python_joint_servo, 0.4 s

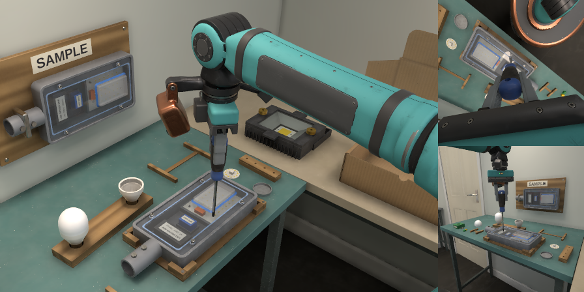R joints -14 -25 113 0 92 -58, 386 77 236, 0 -1 -100, -95 31 0, 31. Camera -263 468 751, 71 -43 -55, -49 -87 5
arm.servo_j([-0.237, -0.442, 1.980, -0.006, 1.604, -1.015])
arm.gripper.move(0.031)

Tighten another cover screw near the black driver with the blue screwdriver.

arm.servo_j([-0.339, -0.449, 1.983, 0.004, 1.606, -1.893])
arm.gripper.move(0.022)
